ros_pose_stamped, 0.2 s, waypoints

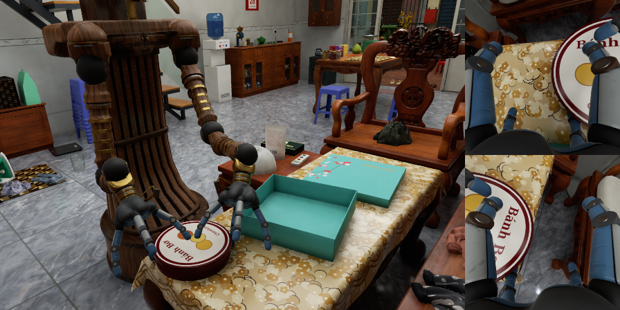R 710 -445 92, 68 -7 -73, -32 -93 -21, 195, tips 0 -110 179, 109 0 179, 0 109 179, -111 5 179. L 846 -243 92, 32 -60 -73, -74 -64 20, 195, tips 0 110 179, 110 0 179, 0 -110 179, -111 -4 178. Camera 1457 -853 714, -65 66 -37, 72 69 -4
right_pose: {position: {x: 0.7101, y: -0.4449, z: 0.0923}, orientation: {x: -0.910, y: 0.189, z: -0.366, w: 0.038}}
right_gripper: {position: 0.1954}
right_thumb: {thumb_x: 0.0000, thumb_y: -0.1096, thumb_z: 0.1789}
right_index: {index_x: 0.1094, index_y: 0.0000, index_z: 0.1790}
right_middle: {middle_x: 0.0000, middle_y: 0.1094, middle_z: 0.1790}
right_ring: {ring_x: -0.1106, ring_y: 0.0052, ring_z: 0.1786}
left_pose: {position: {x: 0.8464, y: -0.2428, z: 0.0922}, orientation: {x: 0.861, y: -0.352, z: 0.283, w: 0.234}}
left_gripper: {position: 0.1954}
left_thumb: {thumb_x: 0.0000, thumb_y: 0.1098, thumb_z: 0.1788}
left_index: {index_x: 0.1098, index_y: 0.0000, index_z: 0.1788}
left_middle: {middle_x: 0.0000, middle_y: -0.1098, middle_z: 0.1788}
left_ring: {ring_x: -0.1110, ring_y: -0.0044, ring_z: 0.1782}

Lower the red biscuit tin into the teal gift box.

right_pose: {position: {x: 0.7081, y: -0.4479, z: 0.0905}, orientation: {x: -0.895, y: 0.211, z: -0.385, w: 0.077}}
right_ring: {ring_x: -0.1086, ring_y: -0.0049, ring_z: 0.1796}
left_pose: {position: {x: 0.8455, y: -0.2442, z: 0.0913}, orientation: {x: 0.862, y: -0.343, z: 0.282, w: 0.244}}
left_ring: {ring_x: -0.1081, ring_y: 0.0043, ring_z: 0.1791}
